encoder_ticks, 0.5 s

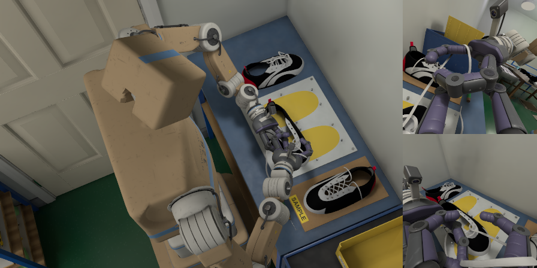R joints 8 23 -43 108 -14 -26 123, 407 -17 176, 61 69 -38, 71 -69 -12, 34, tips 0 -26 130, 0 25 131. L joints 57 17 -131 72 46 24 -173, 347 -52 167, 10 -99 -6, -88 -12 45, 0, tips 0 4 146, 0 -6 147. Torso joints 621. Base. Camera 51 -580 1660, 5 43 -90, 92 -37 -12
2139,2313,1559,3279,1889,1754,3447,34,0,-26,130,0,25,131,2697,2242,552,2864,2568,2316,80,0,0,4,146,0,-6,147,621,0,0,2048

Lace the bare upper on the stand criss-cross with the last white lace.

2137,2312,1558,3277,1893,1758,3442,34,0,-26,130,0,25,130,2688,2244,551,2848,2567,2326,82,0,0,-14,136,0,21,131,621,0,0,2048
